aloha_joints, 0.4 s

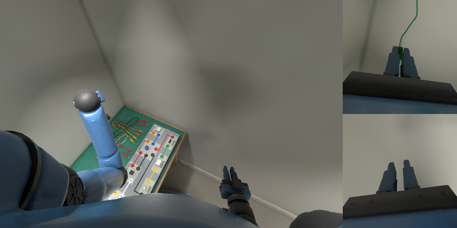R joints 0 -61 144 1 -21 -1, 284 -216 281, 87 0 -49, 0 100 0, 18. L joints 23 10 140 -17 -105 12, 461 445 430, 51 53 -68, -72 70 0, 10. Torso joints 831. Base. Camera 101 11 926, 57 9 -82, 16 -99 0
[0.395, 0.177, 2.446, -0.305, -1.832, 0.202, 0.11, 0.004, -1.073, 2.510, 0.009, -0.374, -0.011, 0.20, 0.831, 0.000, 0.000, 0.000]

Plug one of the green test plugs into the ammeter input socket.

[0.395, 0.177, 2.446, -0.305, -1.832, 0.202, 0.00, 0.004, -1.073, 2.510, 0.010, -0.374, -0.012, 0.20, 0.831, 0.000, 0.000, 0.000]
